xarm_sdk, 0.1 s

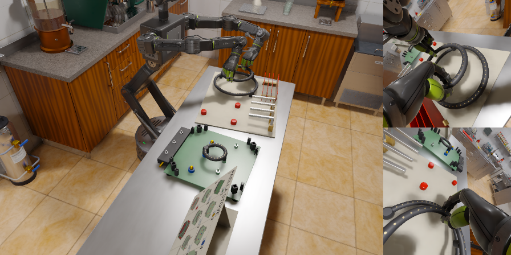R 560 -62 1018, 0 0 -100, 0 -100 0, 12, tips 15 32 125, 24 58 126, 7 59 125, -10 41 57, -22 40 52. L 580 119 1018, 0 -1 -100, 23 97 -1, 12, tips 15 -33 124, 23 -60 125, 6 -61 125, -10 -42 56, -22 -41 51. Base. Camera 1124 -1514 1948, -37 66 -65, 86 52 3
right.set_servo_cartesian([559.8, -62.1, 1017.6, -180.0, -0.1, 0.2])
right.set_gripper_position(105)
right.move_thumb(15.4, 31.7, 124.8)
right.move_index(24.5, 57.9, 125.6)
right.move_middle(7.2, 59.3, 125.5)
right.move_ring(-10.3, 41.5, 56.7)
right.move_little(-21.5, 40.5, 51.5)
left.set_servo_cartesian([580.4, 118.8, 1017.9, -179.7, 0.1, 166.7])
left.set_gripper_position(109)
left.move_thumb(14.9, -33.1, 124.0)
left.move_index(23.0, -60.4, 125.3)
left.move_middle(5.8, -60.5, 125.0)
left.move_ring(-10.3, -41.9, 56.2)
left.move_little(-21.8, -41.1, 50.8)
base.move(0.0, 0.0, 0.0)

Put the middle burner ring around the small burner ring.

right.set_servo_cartesian([573.6, -84.8, 1046.7, -180.1, 0.0, 6.0])
right.set_gripper_position(0)
right.move_thumb(17.5, 54.4, 117.0)
right.move_index(22.2, 47.7, 122.0)
right.move_middle(5.8, 48.9, 120.8)
right.move_ring(-10.2, 42.3, 55.8)
right.move_little(-21.1, 40.4, 51.4)
left.set_servo_cartesian([577.4, 97.4, 1047.1, -179.9, 0.1, 172.4])
left.set_gripper_position(3)
left.move_thumb(17.2, -53.3, 116.7)
left.move_index(21.7, -49.9, 121.9)
left.move_middle(5.3, -51.4, 120.6)
left.move_ring(-10.5, -42.1, 56.1)
left.move_little(-21.1, -40.3, 51.3)
base.move(0.1, -0.1, 0.0)
